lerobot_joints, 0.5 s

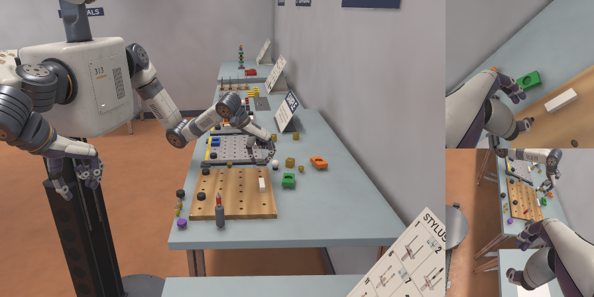R joints 62 113 -65 125 133 -67 -71, 295 -381 255, 0 0 -100, 26 97 0, 39, tips 15 20 124, 24 74 126, 6 74 125, -10 40 66, -22 39 59. L joints 20 14 -19 111 -1 -95 35, 551 195 84, -1 0 -100, -96 -27 1, 32, tips 15 -23 124, 23 -71 125, 6 -71 125, -10 -40 66, -21 -39 60. Torso joints 791. Base. Camera 792 -872 589, -31 87 -39, 95 31 -5
{"right_j1.pos": 61.7, "right_j2.pos": 113.4, "right_j3.pos": -65.0, "right_j4.pos": 125.4, "right_j5.pos": 133.3, "right_j6.pos": -67.2, "right_j7.pos": -70.6, "right_grip.pos": 41, "right_thumb_x.pos": 15.2, "right_thumb_y.pos": 19.6, "right_thumb_z.pos": 124.2, "right_index_x.pos": 24.0, "right_index_y.pos": 74.1, "right_index_z.pos": 125.6, "right_middle_x.pos": 6.5, "right_middle_y.pos": 73.9, "right_middle_z.pos": 125.0, "right_ring_x.pos": -10.0, "right_ring_y.pos": 40.2, "right_ring_z.pos": 66.1, "right_little_x.pos": -21.6, "right_little_y.pos": 39.5, "right_little_z.pos": 59.4, "left_j1.pos": 19.5, "left_j2.pos": 14.2, "left_j3.pos": -19.0, "left_j4.pos": 111.1, "left_j5.pos": -1.0, "left_j6.pos": -94.6, "left_j7.pos": 34.9, "left_grip.pos": 34, "left_thumb_x.pos": 14.9, "left_thumb_y.pos": -23.2, "left_thumb_z.pos": 124.1, "left_index_x.pos": 23.4, "left_index_y.pos": -70.6, "left_index_z.pos": 125.2, "left_middle_x.pos": 6.4, "left_middle_y.pos": -70.8, "left_middle_z.pos": 125.2, "left_ring_x.pos": -9.8, "left_ring_y.pos": -40.3, "left_ring_z.pos": 66.4, "left_little_x.pos": -20.9, "left_little_y.pos": -38.6, "left_little_z.pos": 59.7, "t1.pos": 790.9, "forward.pos": 0.0, "left.pos": 0.0, "turn_left.pos": 0.0}

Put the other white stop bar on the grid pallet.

{"right_j1.pos": 61.8, "right_j2.pos": 113.5, "right_j3.pos": -65.1, "right_j4.pos": 125.4, "right_j5.pos": 133.4, "right_j6.pos": -67.2, "right_j7.pos": -70.8, "right_grip.pos": 41, "right_thumb_x.pos": 15.3, "right_thumb_y.pos": 19.5, "right_thumb_z.pos": 124.2, "right_index_x.pos": 23.3, "right_index_y.pos": 74.1, "right_index_z.pos": 125.7, "right_middle_x.pos": 6.6, "right_middle_y.pos": 74.5, "right_middle_z.pos": 124.9, "right_ring_x.pos": -10.1, "right_ring_y.pos": 40.2, "right_ring_z.pos": 66.2, "right_little_x.pos": -21.4, "right_little_y.pos": 39.7, "right_little_z.pos": 59.1, "left_j1.pos": 24.8, "left_j2.pos": 13.4, "left_j3.pos": -30.8, "left_j4.pos": 103.5, "left_j5.pos": -2.1, "left_j6.pos": -92.2, "left_j7.pos": 45.4, "left_grip.pos": 34, "left_thumb_x.pos": 15.0, "left_thumb_y.pos": -23.1, "left_thumb_z.pos": 124.1, "left_index_x.pos": 23.3, "left_index_y.pos": -70.7, "left_index_z.pos": 125.2, "left_middle_x.pos": 6.4, "left_middle_y.pos": -70.8, "left_middle_z.pos": 125.2, "left_ring_x.pos": -9.9, "left_ring_y.pos": -39.9, "left_ring_z.pos": 65.6, "left_little_x.pos": -20.6, "left_little_y.pos": -38.6, "left_little_z.pos": 59.8, "t1.pos": 791.1, "forward.pos": 0.0, "left.pos": 0.0, "turn_left.pos": 0.0}
